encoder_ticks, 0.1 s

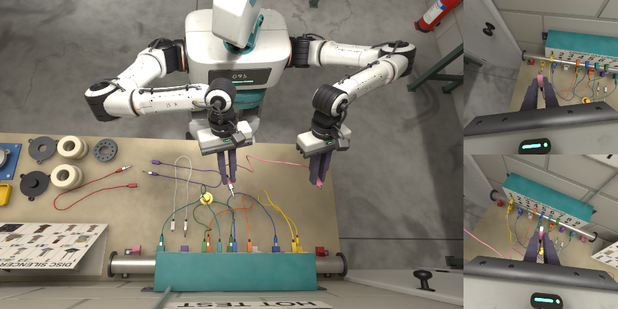R joints 120 28 -78 101 92 -97 65, 489 -73 452, 52 8 -85, 16 -99 1, 13. L joints 137 36 -102 100 99 -91 73, 510 184 450, 50 11 -86, 22 -98 0, 15. Torso joints 356. Base. Camera 669 -154 1214, -31 12 -94, 11 99 9
3411,2365,1163,3193,3092,943,2788,13,3602,2459,887,3184,3176,1009,2875,15,356,0,0,2048

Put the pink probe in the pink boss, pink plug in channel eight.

3411,2367,1163,3194,3092,943,2788,9,3601,2456,887,3183,3176,1009,2877,10,356,0,0,1988
